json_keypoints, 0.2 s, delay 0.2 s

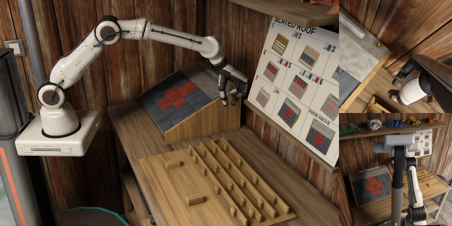R 803 146 202, -8 -12 -99, 89 44 -13, 5, tips 21 48 177, 22 85 178, 9 62 106, -14 58 93, -31 56 84. Base. Camera 689 -1356 928, -9 88 -46, 100 8 -4
{"arm": {"points": [812.6, 159.9, 320.6, 791.7, 140.4, 203.4, 813.6, 151.2, 200.3], "thumb": [21.1, 47.5, 176.8], "index": [22.1, 85.2, 178.0], "middle": [8.6, 61.9, 105.6], "ring": [-13.9, 57.5, 93.4], "little": [-30.6, 56.0, 84.3]}, "base": [0.0, 0.0, 0.000]}

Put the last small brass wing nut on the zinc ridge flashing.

{"arm": {"points": [776.3, 134.9, 262.5, 748.5, 114.3, 146.9, 766.5, 130.8, 142.3], "thumb": [21.3, 47.7, 176.8], "index": [21.7, 85.6, 178.0], "middle": [8.5, 61.7, 105.2], "ring": [-13.9, 57.3, 93.1], "little": [-30.0, 56.1, 83.9]}}
